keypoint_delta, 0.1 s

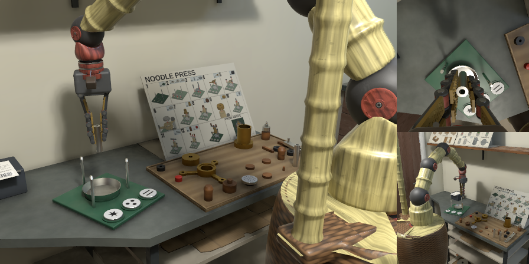R -273 402 1036, 2 100 0, 97 -1 25, 16. Base. Camera 1372, 0 35 94, 100 -1 0

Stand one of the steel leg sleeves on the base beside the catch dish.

R461501493512500504481501496 B500500500
